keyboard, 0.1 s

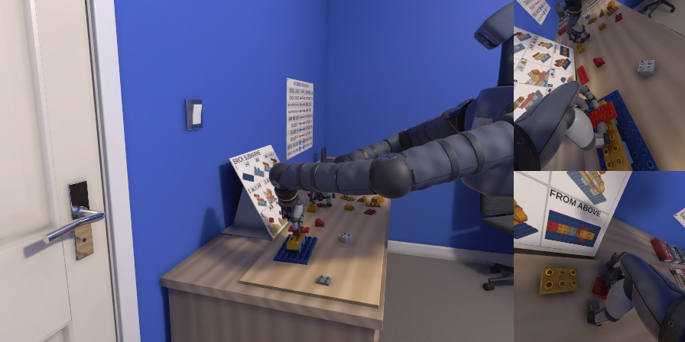R 261 431 1473, -1 100 0, -58 -1 82, 34, tips 15 13 109, 15 80 110, 6 44 74, -10 40 66, -21 39 60. L 125 385 1049, 8 100 -2, -26 0 -96, 16, tips 16 -24 108, 17 -65 109, 6 -45 62, -10 -43 56, -22 -42 50. Base. Camera 440, 0 18 98, 100 1 0

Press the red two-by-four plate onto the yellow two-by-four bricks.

R> z2 L> d2 s1 x15
